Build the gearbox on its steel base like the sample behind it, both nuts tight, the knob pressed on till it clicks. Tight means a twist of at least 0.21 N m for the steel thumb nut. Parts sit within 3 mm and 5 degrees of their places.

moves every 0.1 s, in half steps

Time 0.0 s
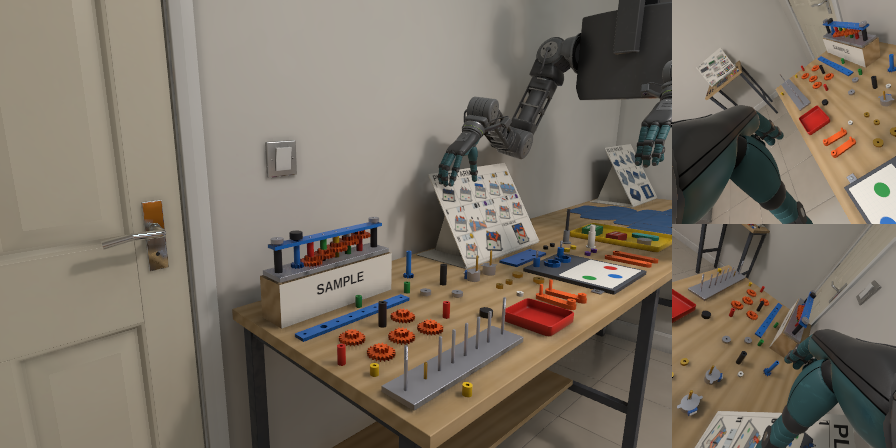C513 R595547585501600501422501438096t515488623i521606624m504606625r487607622e664527670 L686526522500600500579501562096t515512623i521394624m504394625r487393622e778531556

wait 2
Li501500500r500511501
Li502500500m501500500r500542494
Lm502500500r502564467
Li502500500r503551448
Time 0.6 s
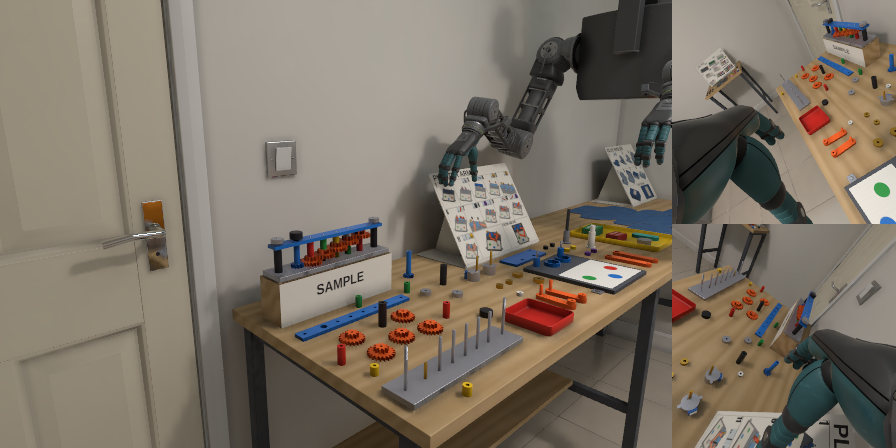C513 R595547585501600501422501438096t515488623i521606624m504606625r487607622e664527670 L686526522500600500579501562096t515512623i523395624m505394625r488437614e778531556

Lr502524455
Lr501503476
Lr500500492
hold
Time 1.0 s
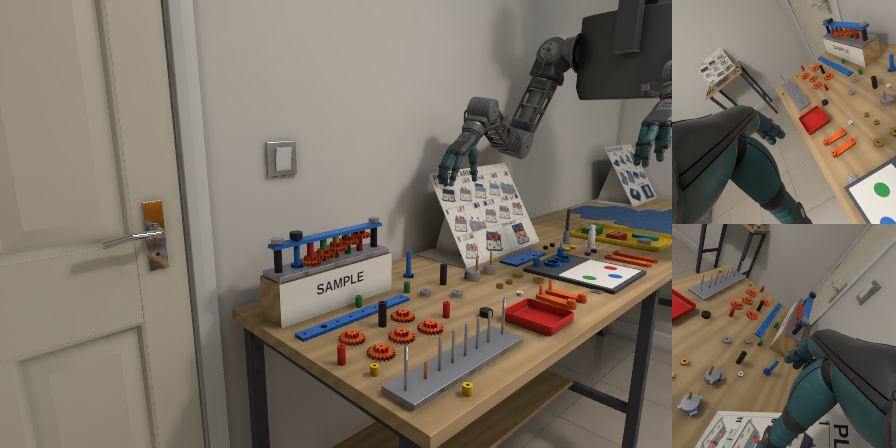C513 R595547585501600501422501438096t515488623i521606624m504606625r487607622e664527670 L686526522500600500579501562096t515512623i524395624m506394625r490460568e778531556

R498492492501496504500e486494501 Lr500500498
R495480479504490507500e473486498
R488466466509482514500
R488456456510478518500
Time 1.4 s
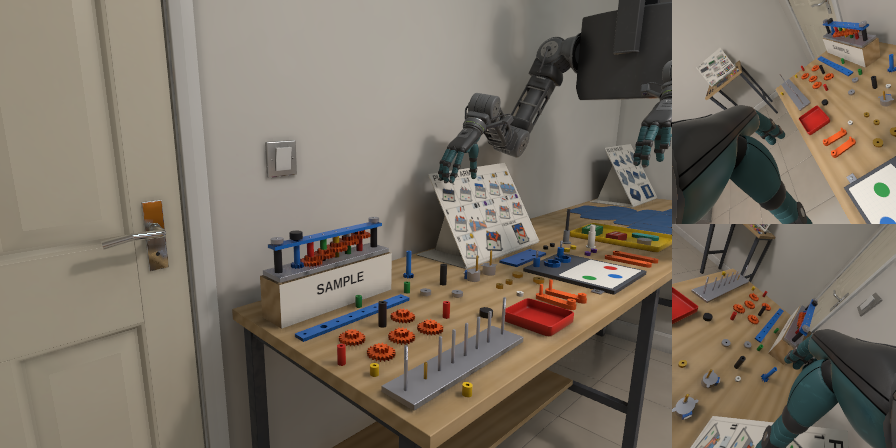C513 R594544581495600504426499433096t515488623i521606624m504606625r487607622e659524669 L686526522500600500579501562096t515512623i524395624m506394625r490460566e778531556

R487448452513476522500
R487446452513476522500
R485442452513476524500
R486442456513476524500e457462475
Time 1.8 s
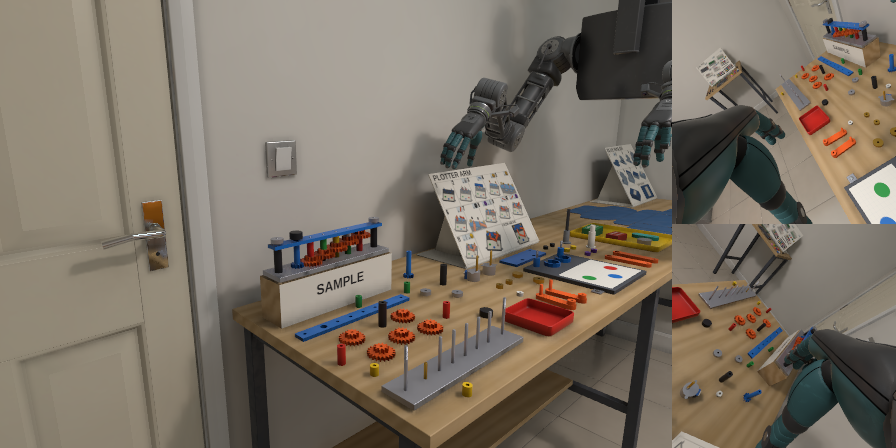C513 R590533571478597511440495421096t515488623i521606624m504606625r487607622e652518662 L686526522500600500579501562096t515512623i524395624m506394625r490460566e778531556

R486442458515476523500e458460477
R485442462516478525500
R487440462516480525500
R488438464516480525500
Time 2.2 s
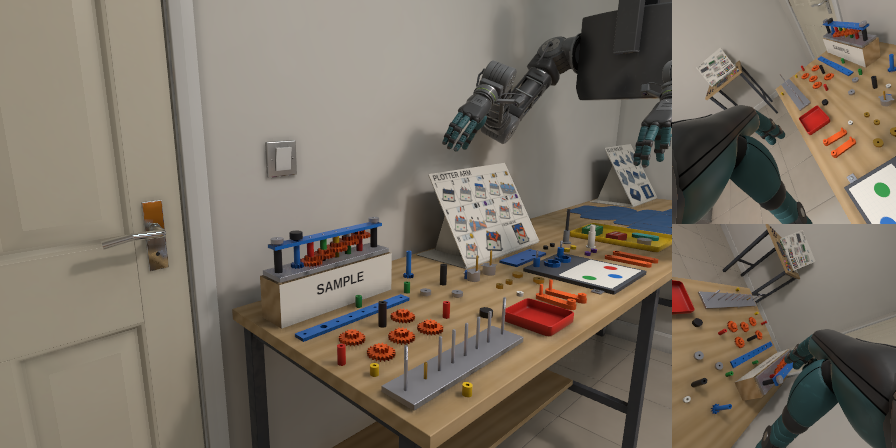C513 R587520563459590516454495411096t515488623i521606624m504606625r487607622e644510656 L686526522500600500579501562096t515512623i524395624m506394625r490460566e778531556

R486436466518480527500
R487434468518482527500
R487434468518482527500
R487432470518484527500
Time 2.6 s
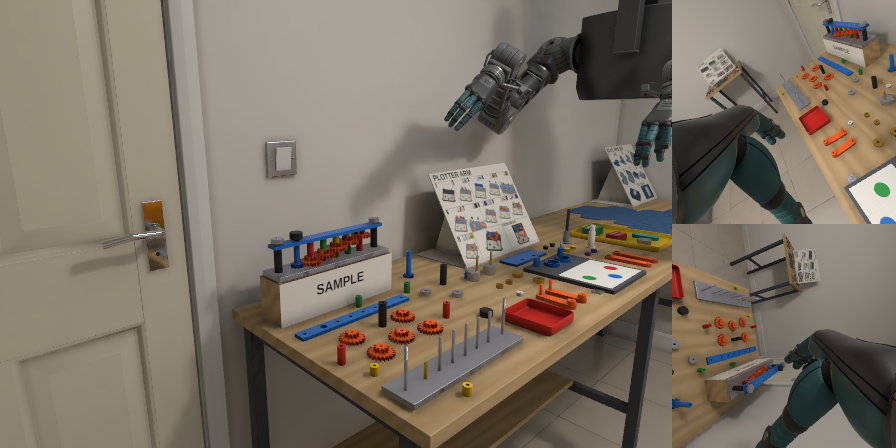C513 R583506556440578520467500405096t515488623i521606624m504606625r487607622e639502649 L686526522500600500579501562096t515512623i524395624m506394625r490460566e778531556

R488430472521484528500
R488428476521486528500
R487428478521486528500
R487428480521488528500
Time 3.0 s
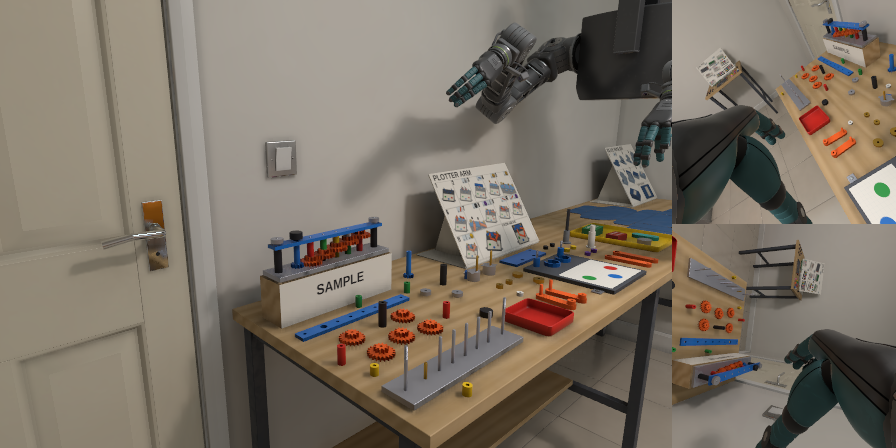C513 R580490551424560524477508403096t515488623i521606624m504606625r487607622e636492644 L686526522500600500579501562096t515512623i524395624m506394625r490460566e778531556

R488434482518490525500
R491444488515492521500
R494464493509496514500
R499484496504498507500
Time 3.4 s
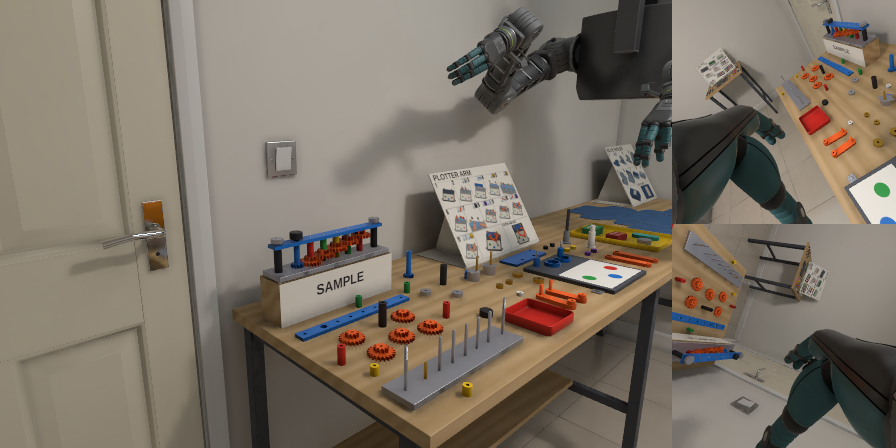C513 R577478548414545525480516403096t515488623i521606624m504606625r487607622e634485641 L686526522500600500579501562096t515512623i524395624m506394625r490460566e778531556

hold
hold
hold
B502500500
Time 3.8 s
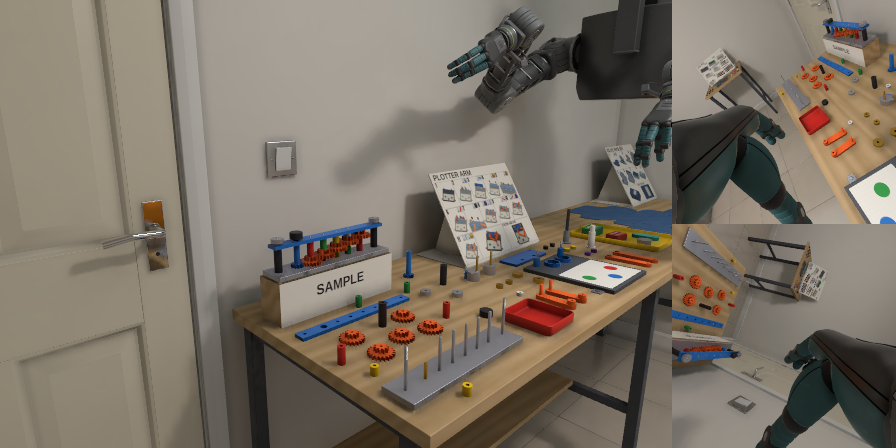C513 R577478548414544525481516403096t515488623i521606624m504606625r487607622e634485641 L686526522500600500579501562096t515512623i524395624m506394625r490460566e778531556

B506500500
B512500500
B518500500
B524501501
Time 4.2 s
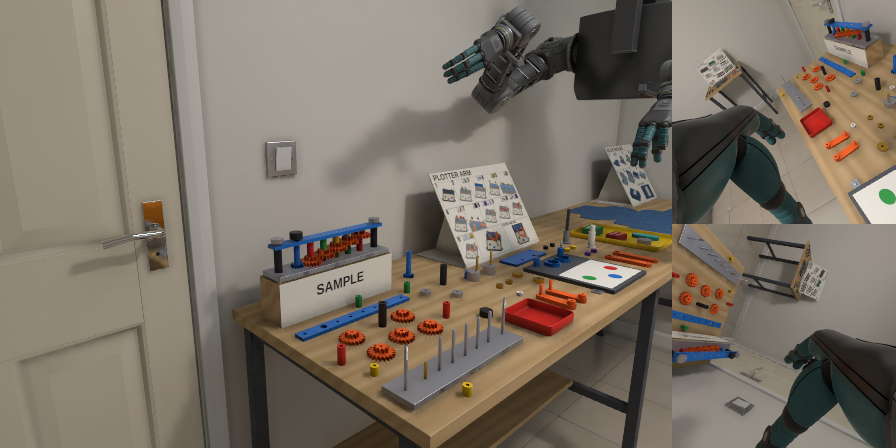C513 R573478545414545525481516403096t515488623i521606624m504606625r487607622e630485638 L682526519500600500579501562096t515512623i524395624m506394625r490460566e774531553

B530501501
B535500501
R498498500 B541500500
B546501500
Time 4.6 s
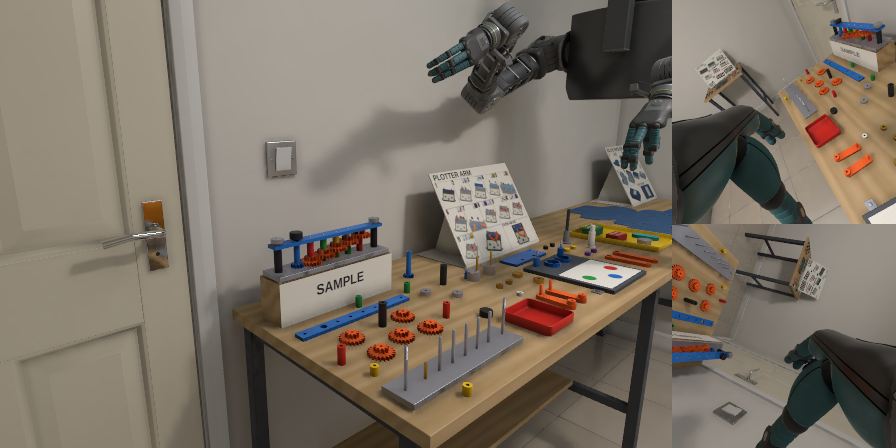C513 R561478535414545524481516403096t515488623i521606624m504606625r487607622e619485629 L671526509500600500579501562096t515512623i524395624m506394625r490460566e763531544

B551501501
B555501501
B559501501
B563501501
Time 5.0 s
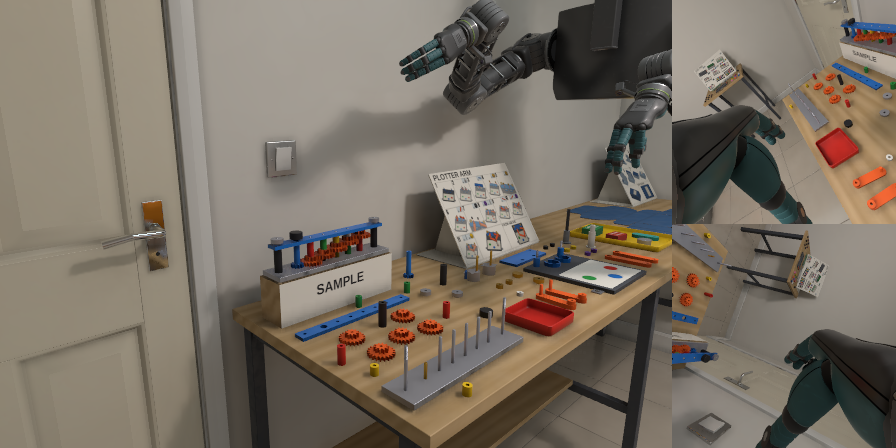C513 R543478519414545524481516403096t515488623i521606624m504606625r487607622e602485614 L653526494500600500578501562096t515512623i524395624m506394625r490460566e746531530

B566500501
B569500501
B572501501
B574501501
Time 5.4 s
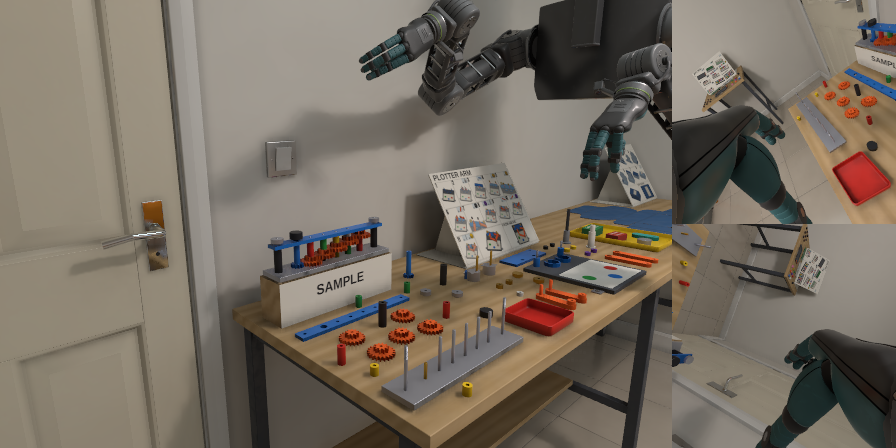C513 R521478500414545524481516403096t515488623i521606624m504606625r487607622e580485596 L630526475500600500578501562096t515512623i524395624m506394625r490460566e724531512

B575501501
B576501501
B577500502
B577500502
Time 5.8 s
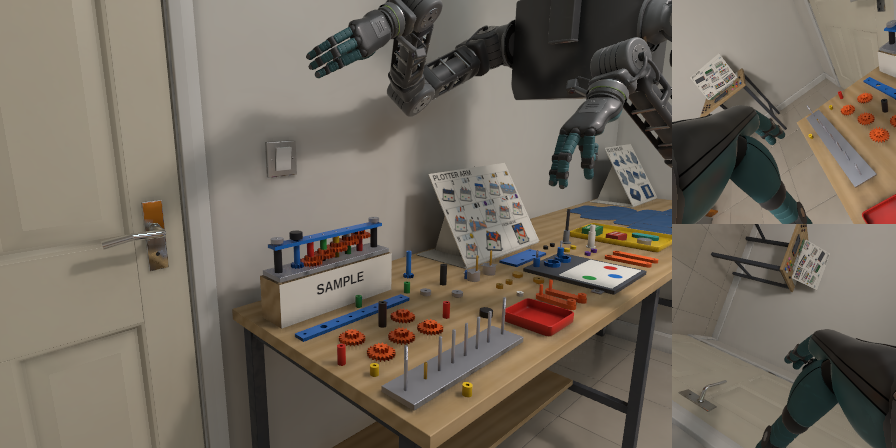C513 R496478479414544523482516403096t515488623i521606624m504606625r487607622e555485575 L606526455500600500578501563096t515512623i524395624m506394625r490460566e700531492

B577501501
B576501501
B574500501
B572500501
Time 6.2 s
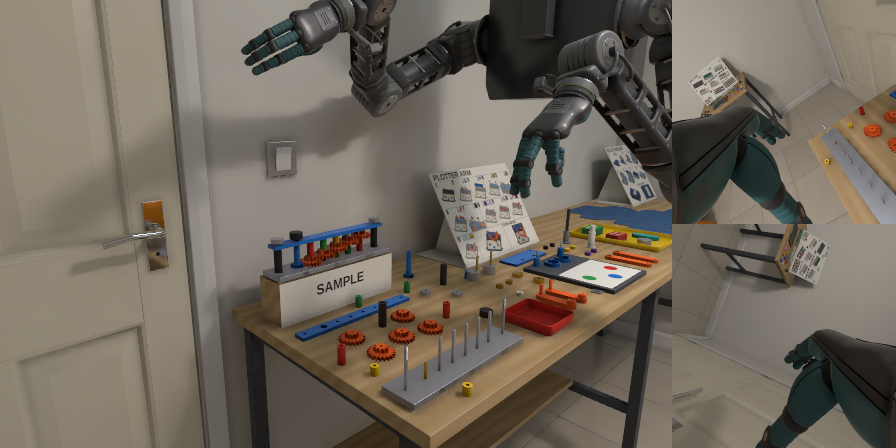C513 R472478459413544523482516403096t515488623i521606624m504606625r487607622e530485555 L582526434500600500578501563096t515512623i524395624m506394625r490460566e675531472

B570500501
B568500501
B564500501
B560500501
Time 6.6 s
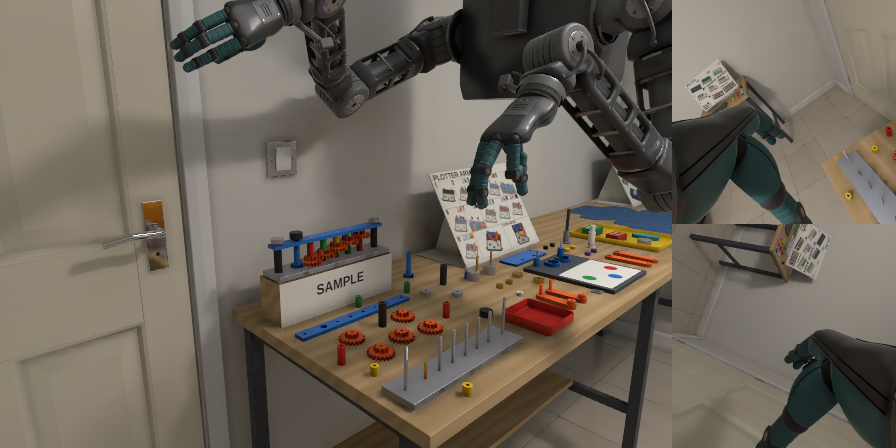C513 R451478441413544523482516403096t515488623i521606624m504606625r487607622e508485536 L561526417500600500578501563096t515512623i524395624m506394625r490460566e654531454

B556500501
B552500501
B548500501
B543500501
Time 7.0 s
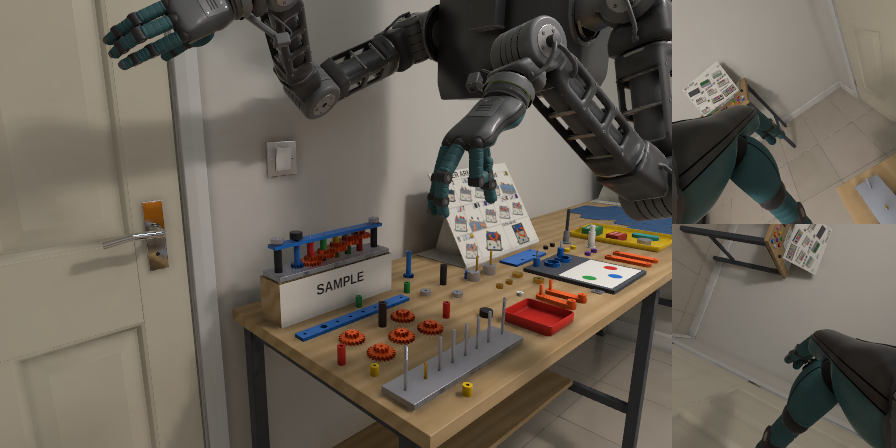C513 R435478427413545523483516403096t515488623i521606624m504606625r487607622e491485522 L544526403500600500577501563096t515512623i524395624m506394625r490460566e637531440

B537500500
B531499500
B525499500
B520500501
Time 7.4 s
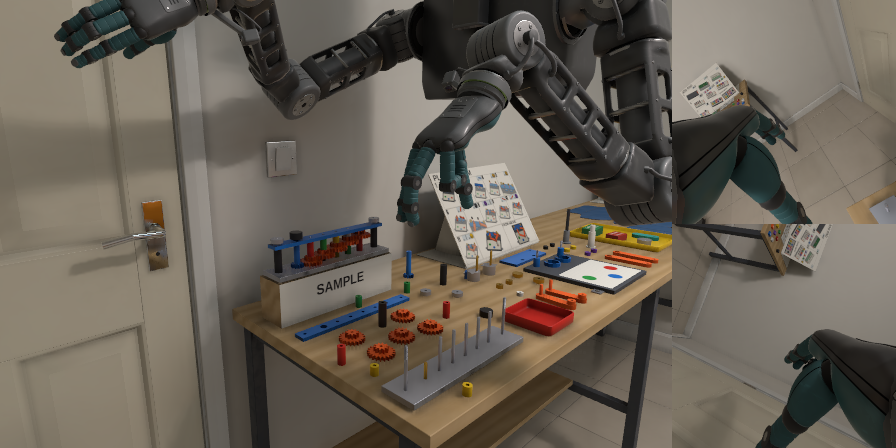C513 R425478419413544523483516403096t515488623i521606624m504606625r487607622e480485514 L535526395500600500577501563096t515512623i524395624m506394625r490460566e626531432

B514501500
B508500500
hold
hold
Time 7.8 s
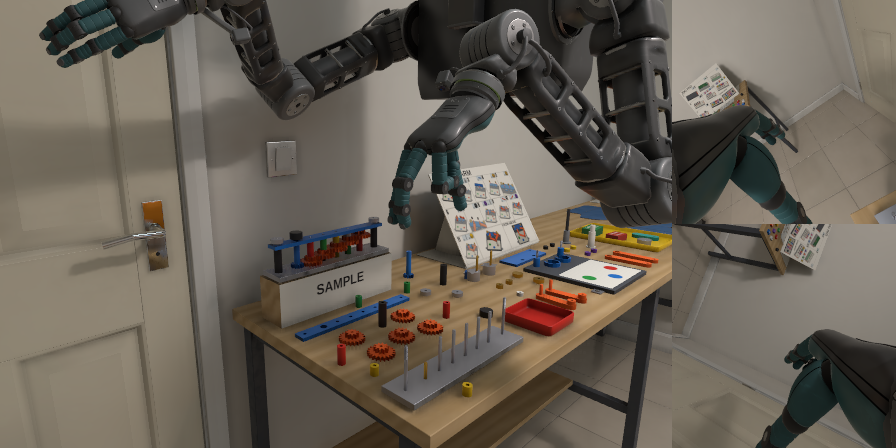C513 R423478417413545523483516403096t515488623i521606624m504606625r487607622e477485511 L532526394500600500577501563096t515512623i524395624m506394625r490460566e623531429

hold
hold
hold
L498500502500502500500
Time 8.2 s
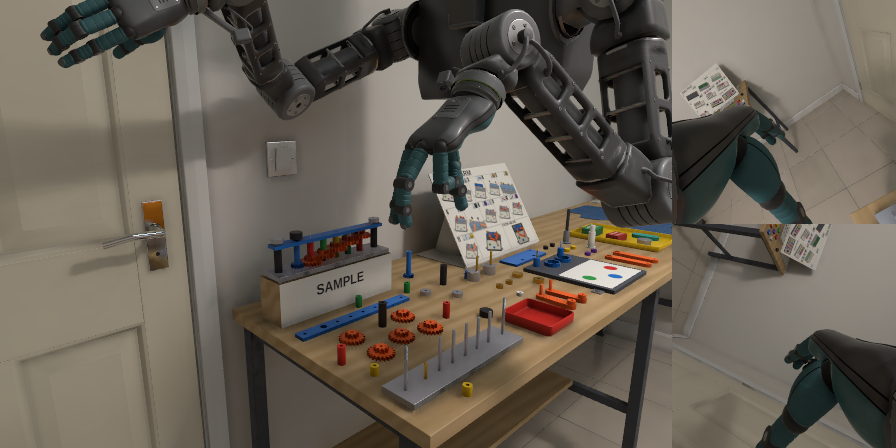C513 R423478417413545523483516403096t515488623i521606624m504606625r487607622e478485511 L533526394500600500577501563096t515512623i524395624m506394625r490460566e623531429

L492502510500508498500
L479508527498520498500
L466516549495538497500
L455524574495554495500e498494484
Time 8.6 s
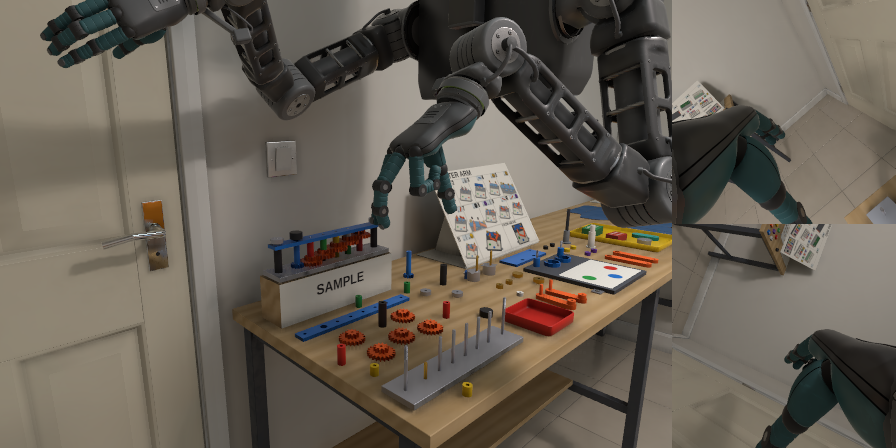C513 R423478417413545523483516403096t515488623i521606624m504606625r487607622e478485511 L528529401502600497588500547096t515512623i524395624m506394625r490460566e623530428

L450530597494568493500e495492477
L452540617494578493500e494490475
L460550634495586495500e496490474
L475560645497592497500e498488474
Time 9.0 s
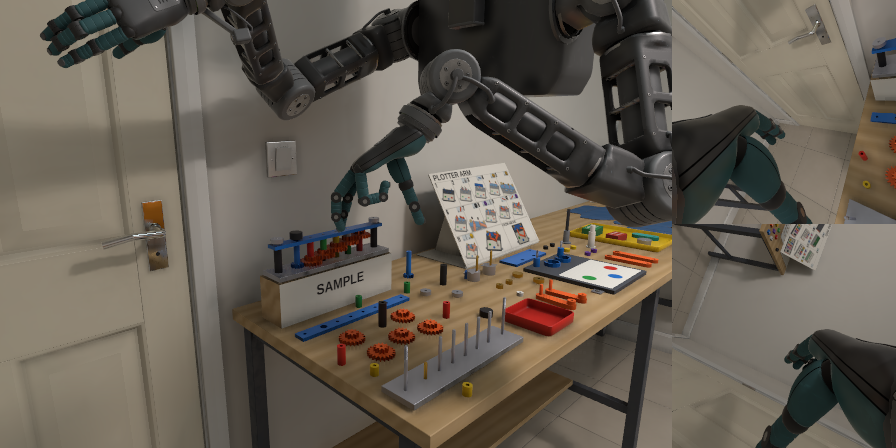C513 R423478417413545523483516403096t515488623i521606624m504606625r487607622e478485511 L519538425504599490600496492096t515512623i524395624m506394625r490460566e621528423

L492566649499594496500e500488473
L513572649502592498500e500486473
L532574642505588497500e502486473
L547574629508580498500e502486473
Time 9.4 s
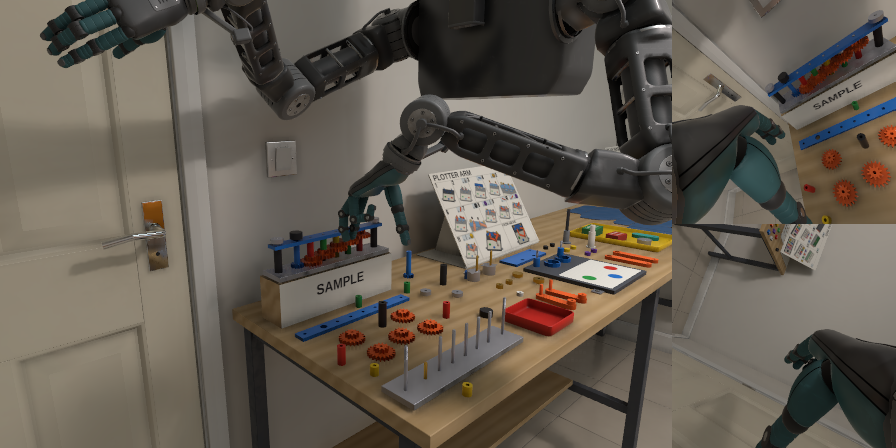C513 R423478417413545523483516403096t515488623i521606624m504606625r487607622e478485511 L522553455500599490574493433096t515512623i524395624m506394625r490460566e621526418

L556570613510570498500e503486475
L560564593512560497500e503488479
L558554575512548497500e504490481
L551542556512536497500e505492485
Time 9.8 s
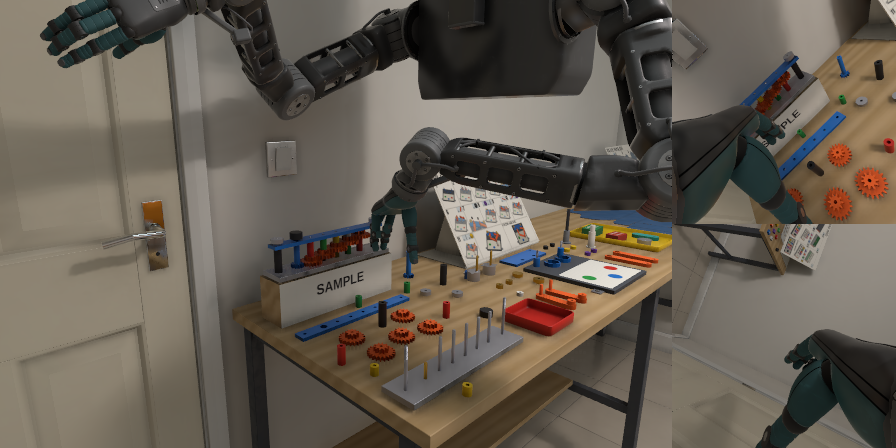C513 R423478417413545523483516403096t515488623i521606624m504606625r487607622e478485511 L534565474499600497542497409096t515512623i524395624m506394625r490460566e621523413

L539530538508524498500e504494489
L523516519506514499500e503496493
L510506508e502498498
hold
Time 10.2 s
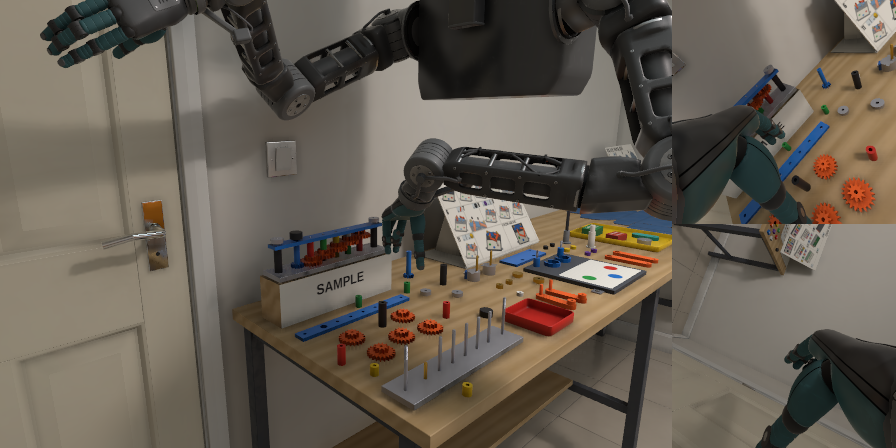C513 R423478417413545523483516403096t515488623i521606624m504606625r487607622e478485511 L538568478500600500534500406096t515512623i524395624m506394625r490460566e622522411

L500500500500500500500
hold
L498500500t500495501i500507501m500506500
L495502503t500488501i500515501m500512500
L491504506t500488501i500514501m500512500
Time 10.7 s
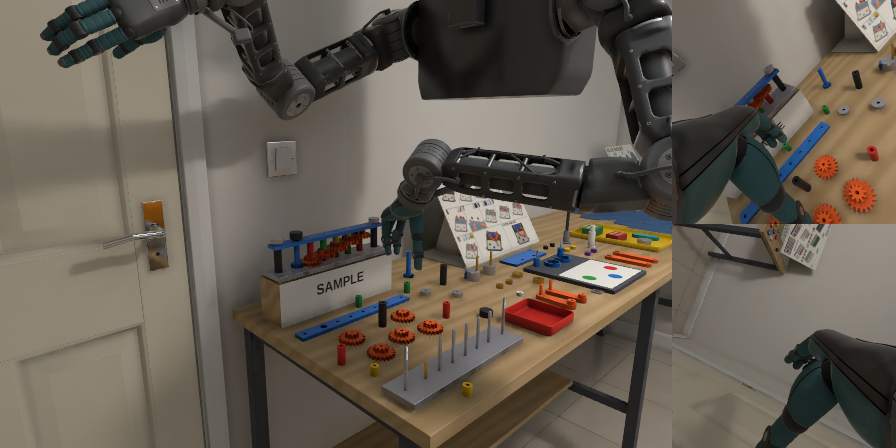C513 R423478417413545523483516403096t515488623i521606624m504606625r487607622e478485511 L538569478500600500534500406085t515504624i524406626m506402625r490460566e622523412

L489504507t500487500i500511500m500512500
L487504505t500488500i500511500m500512500
L485508507t500487500i500511500m500512500
L485512507t500487500i500511500m500512500
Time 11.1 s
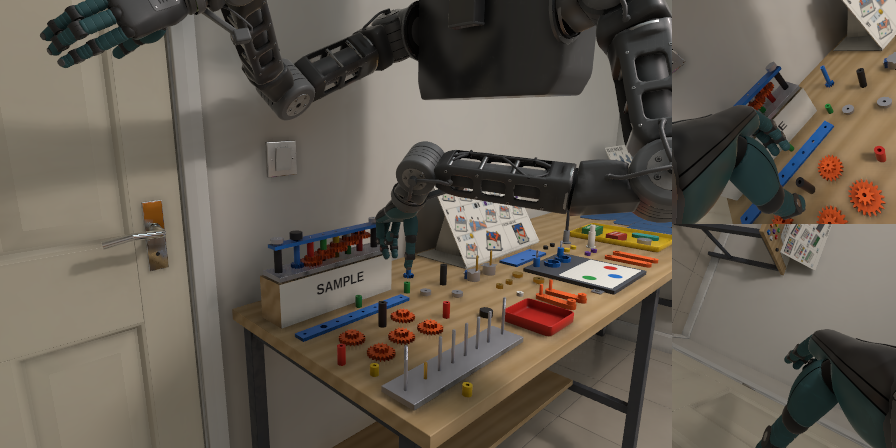C513 R423478417413545523483516403096t515488623i521606624m504606625r487607622e478485511 L535570479500600500534500406056t515489624i524420626m506417625r490460566e619523413

L483516508t500489500i500512500m500512500
L483518508t500490500i500512500m500512500
L482520510t500491500i500506500m500510500
L484522510t500493500i500504500m500505500
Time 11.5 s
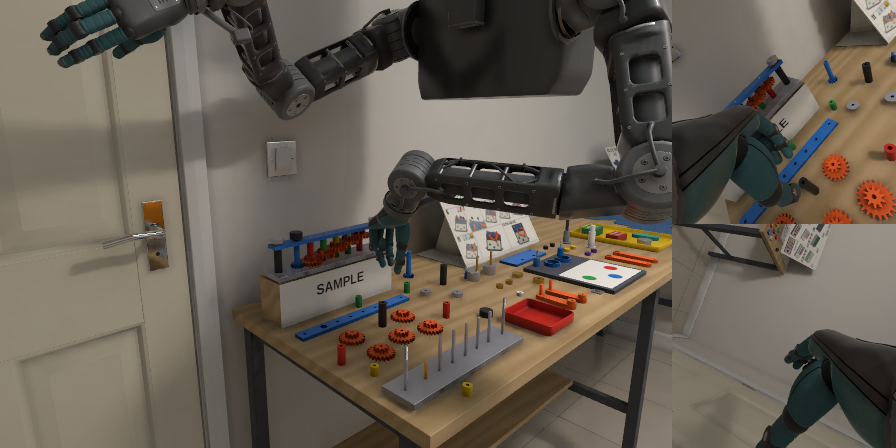C513 R423478417413545523483516403096t515488623i521606624m504606625r487607622e478485511 L531574481500600500534500406031t515477624i524431626m506431625r490460566e616525416

L484524510t500497500m500503500
L487528507i500503499
L487530505t501490497i499506498m500506498r500499498
L489530505t500499500i499500500m500501500r500499500
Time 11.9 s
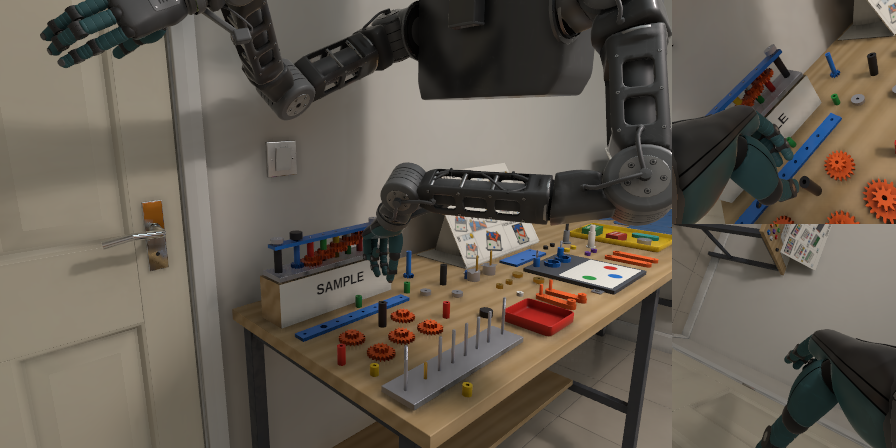C513 R423478417413545523483516403096t515488623i521606624m504606625r487607622e478485511 L528580483500600500534500406020t516470623i523436624m506435624r490460565e613526418

L491528504i500498500r500500501
L495526505t499504501
L497524503i501499500
L498522500
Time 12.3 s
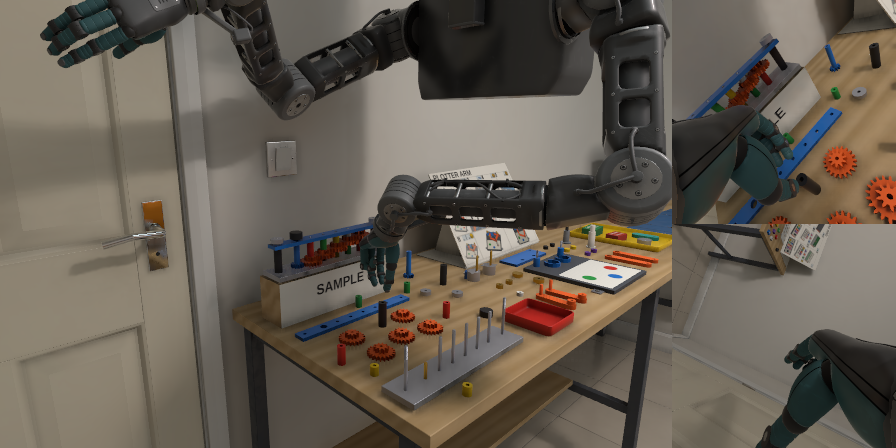C513 R423478417413545523483516403096t515488623i521606624m504606625r487607622e478485511 L527585483500600500534500406025t515473624i524433625m506434625r490460566e612527420

L498520500
L500518502
L500514500
L500512500
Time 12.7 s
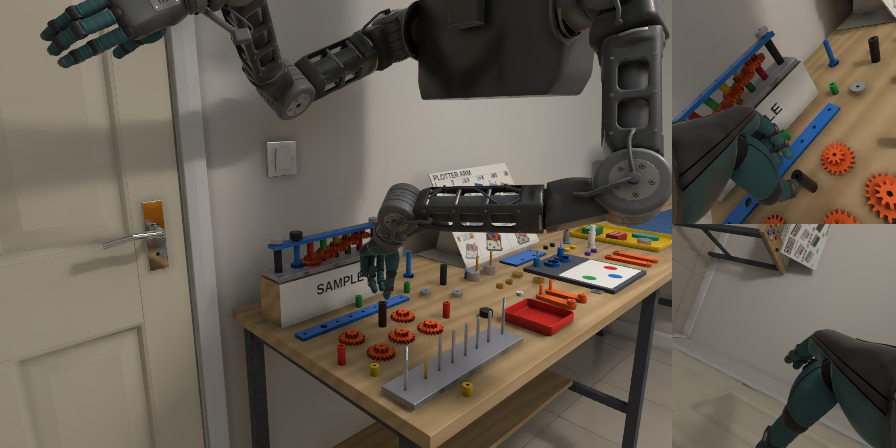C513 R423478417413545523483516403096t515488623i521606624m504606625r487607622e478485511 L527589483500600500534500406025t515473624i524433625m506434625r490460566e612527421

L500510500
L500510500
L500506500
hold
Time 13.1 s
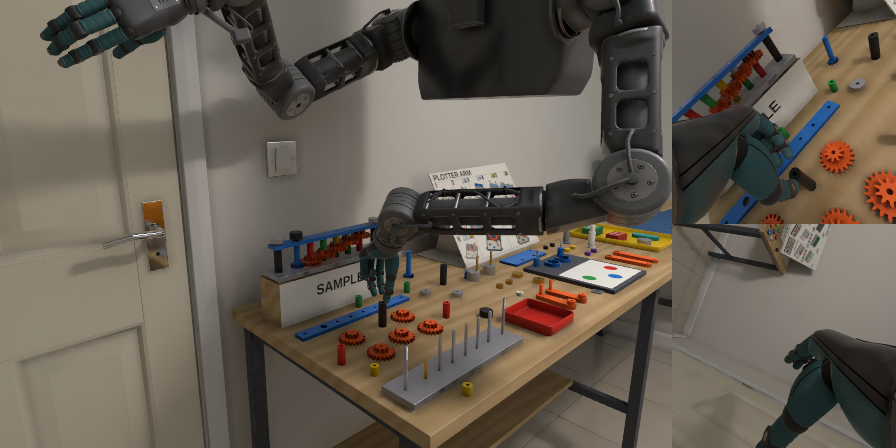C513 R423478417413545523483516403096t515488623i521606624m504606625r487607622e478485511 L527591483500600500534500406025t515473624i524433625m506434625r490460566e612527422

hold
hold
L500512500
L500524498
L502530500
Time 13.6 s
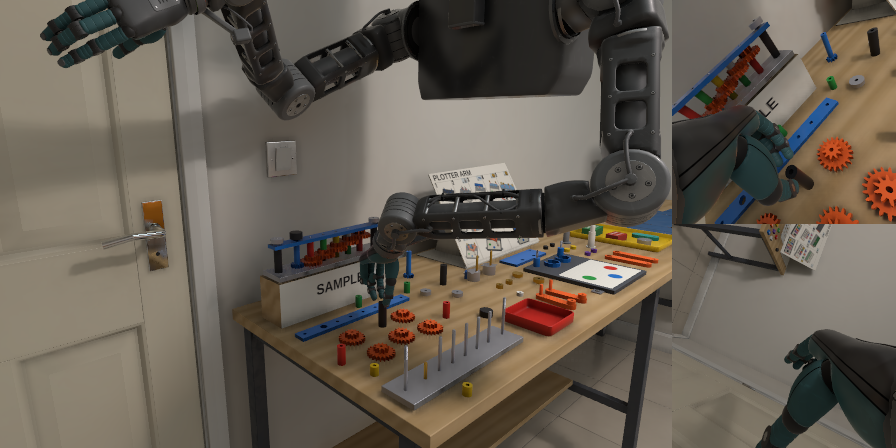C513 R423478417413545523483516403096t515488623i521606624m504606625r487607622e478485511 L527594483500600500534500406025t515473624i524433625m506434625r490460566e611528422

L502530500
L500526500
L500520500
L500512500
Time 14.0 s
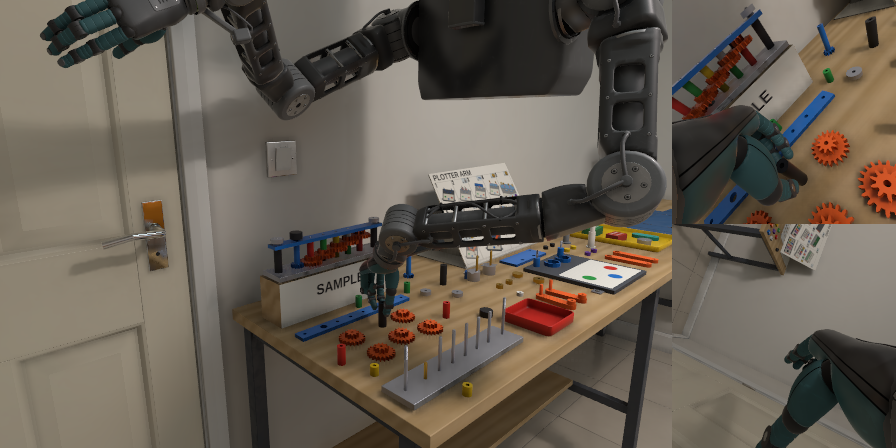C513 R423478417413545523483516403096t515488623i521606624m504606625r487607622e478485511 L527599483500600500534500406025t515473624i524433625m506434625r490460566e611528424

hold
hold
Lt500495500i500505500m500505500
Li500509500
Li500504500m500505500
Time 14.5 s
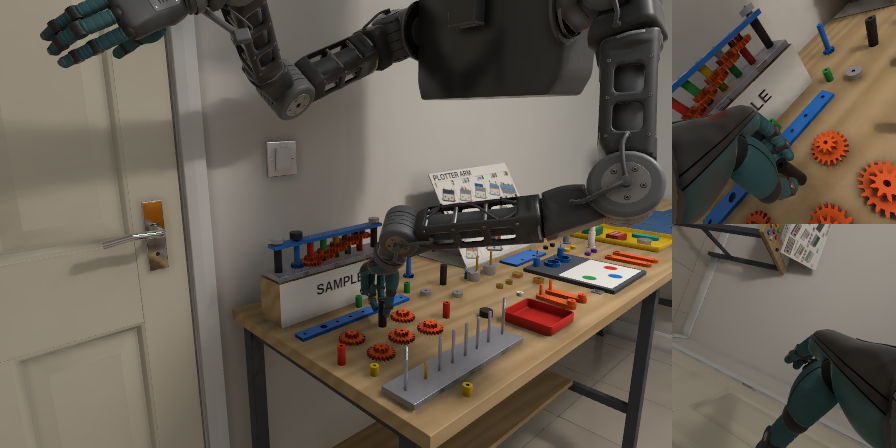C513 R423478417413545523483516403096t515488623i521606624m504606625r487607622e478485511 L527599483500600500534500406018t515470624i524437625m506437625r490460566e611528424

Lt500496500i499505500m500505500
hold
Lt500496500
Lt500497499i500501499m500501499r500500499
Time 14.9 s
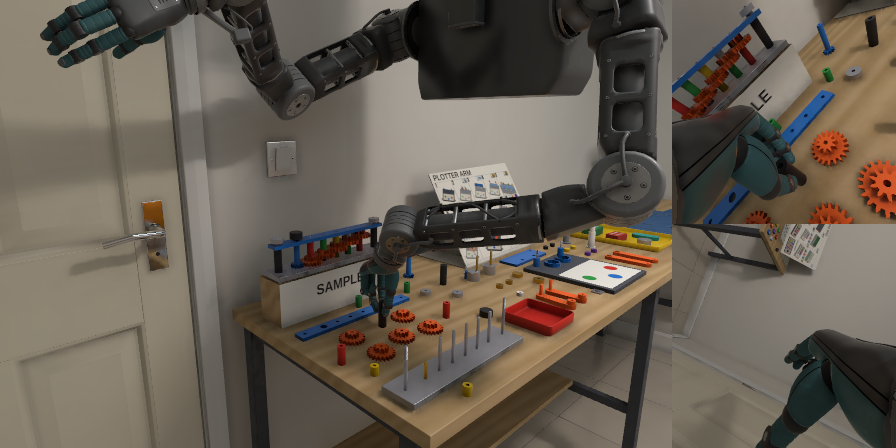C513 R423478417413545523483516403096t515488623i521606624m504606625r487607622e478485511 L527599483500600500534500406012t515468625i524440626m506441626r490460566e611528424

L500502500t501493498i499503499m500503498r500500497
Lt501492497
Lt501492498i499505499m500504499r500500497
L500500500m500504499r500500497
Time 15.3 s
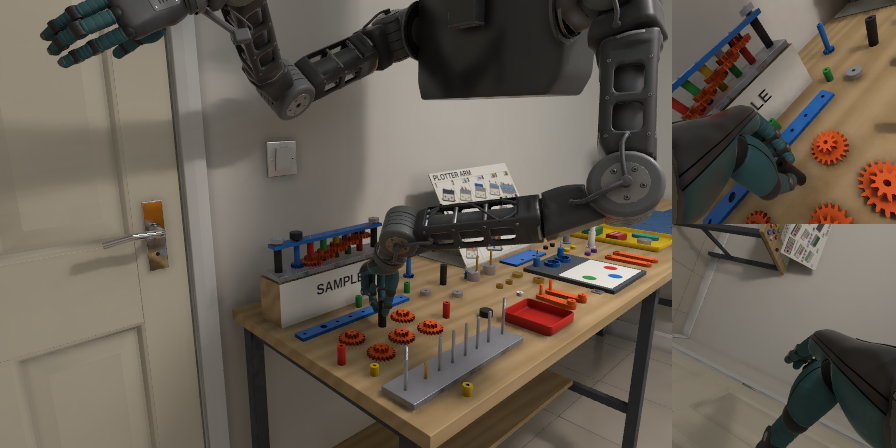C513 R423478417413545523483516403096t515488623i521606624m504606625r487607622e478485511 L527599483500600500534500406010t515466624i523440626m506442625r490460563e611528424

hold
Lr500500497
hold
L500498500r500499497
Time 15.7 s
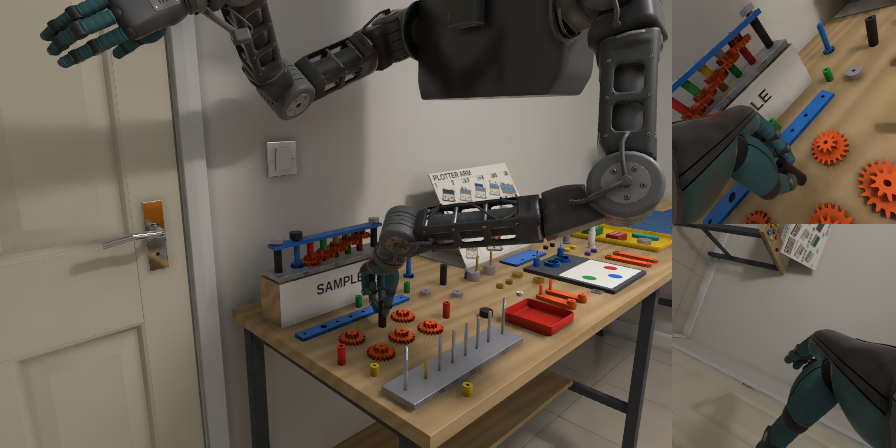C513 R423478417413545523483516403096t515488623i521606624m504606625r487607622e478485511 L527599483500600500534500406010t515467624i524441626m506442625r490460559e611528424

L500490500
L502478498
L507462496t500492498m500503499r500499498
L519450494
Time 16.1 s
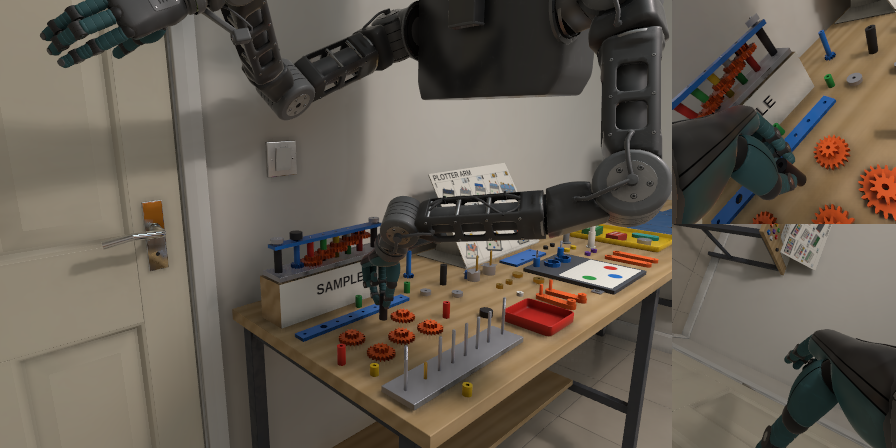C513 R423478417413545523483516403096t515488623i521606624m504606625r487607622e478485511 L528593483500600500534500406010t515467624i524441626m506442625r490458557e612528422

L542446486
L565448477r500499499
L584458471
L592464469
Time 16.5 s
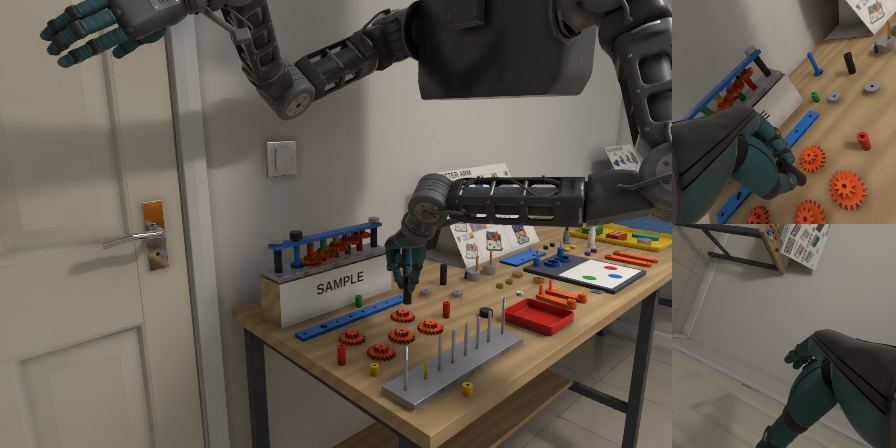C513 R423478417413545523483516403096t515488623i521606624m504606625r487607622e478485511 L542583478500600500534500406010t515467624i524441626m506442625r490457556e624524415

L596470470
L598470470
L597470468
L595470468
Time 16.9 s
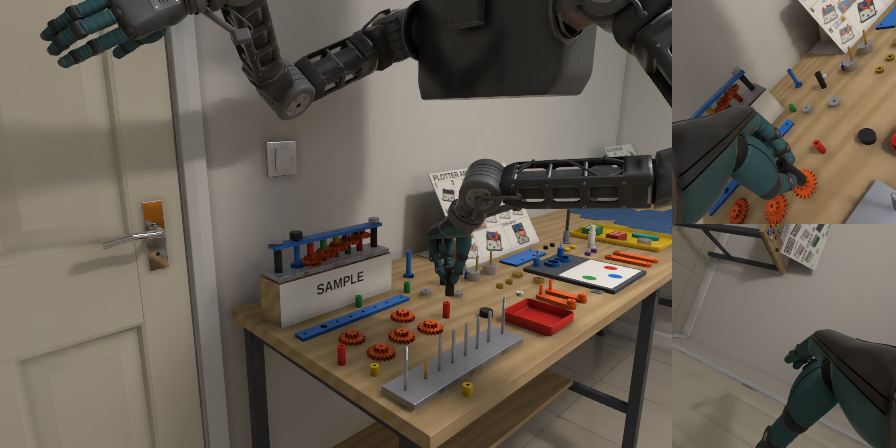C513 R423478417413545523483516403096t515488623i521606624m504606625r487607622e477485511 L563576472500600500534500406010t515467624i524441626m506442625r490457556e643514406

L593472469
L592474471
L580484474
L565496477
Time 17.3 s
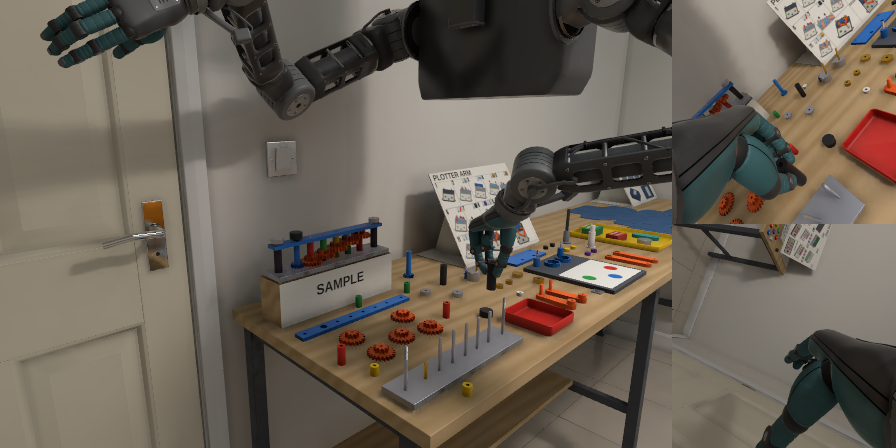C513 R423478417413545523483516403096t515488623i521606624m504606625r487607622e477485511 L580572466500600500534500406010t515467624i524441626m506442625r490457556e658499399

L542508486
L525516492
L510514498
hold
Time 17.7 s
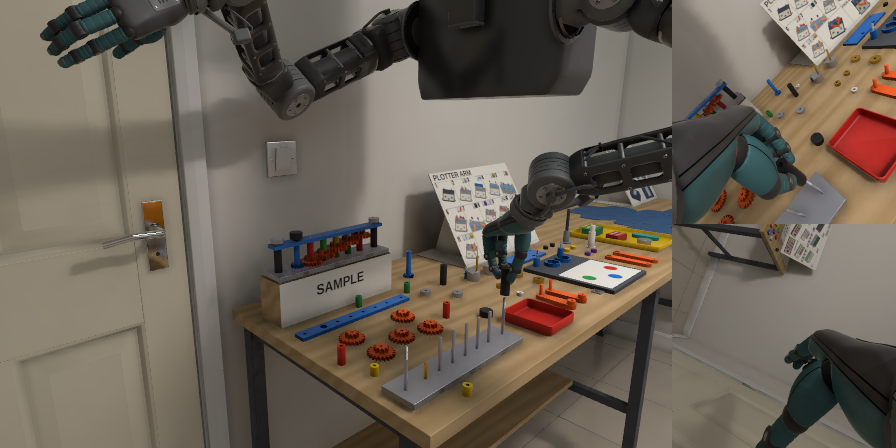C513 R423478417413545523483516403096t515488623i521606624m504606625r487607622e478485511 L585574465500600500534501406010t515467624i524441626m506442625r490457556e661494397

hold
hold
L498504502500500498500
L498508502502500498500
L498510502
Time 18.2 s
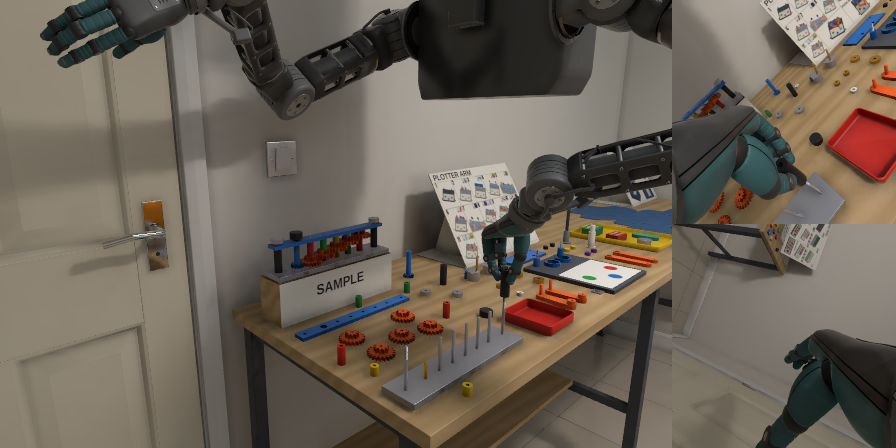C513 R423478417413545523483516403096t515488623i521606624m504606625r487607622e478485511 L585575465501600501534501406010t515467624i524441626m506442625r490457556e661495398

L500510500
L500512500
L500510500
L500506500
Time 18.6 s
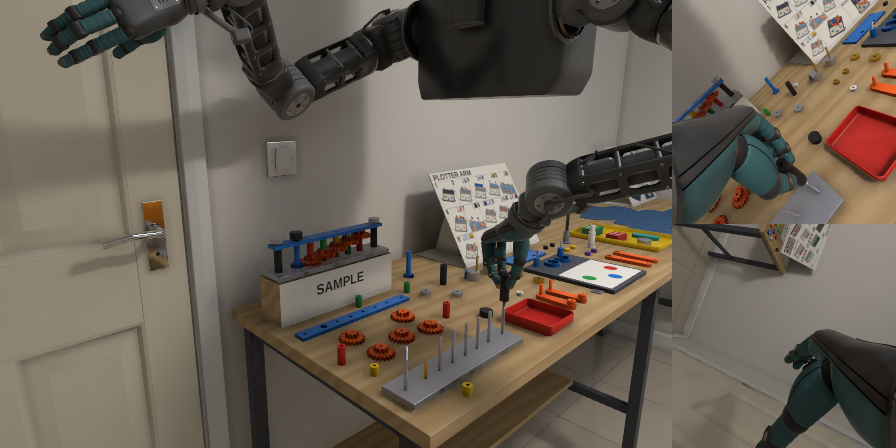C513 R423478417413545523483516403096t515488623i521606624m504606625r487607622e478485511 L585578465501600501534501406010t515467624i524441626m506442625r490457556e661496398

hold
hold
hold
L500522500
L500544500
